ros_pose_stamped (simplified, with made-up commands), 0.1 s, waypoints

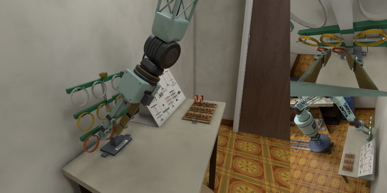R 1017 -39 107, 53 29 -80, 0 -94 -34, 67. Camera 622 302 404, 53 -78 -33, -84 -53 -10
pose: {position: {x: 1.0174, y: -0.0393, z: 0.1069}, orientation: {x: -0.947, y: 0.048, z: -0.270, w: 0.166}}
gripper: {position: 0.0672}

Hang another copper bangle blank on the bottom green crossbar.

pose: {position: {x: 0.9989, y: -0.0397, z: 0.1109}, orientation: {x: -0.947, y: 0.047, z: -0.272, w: 0.167}}
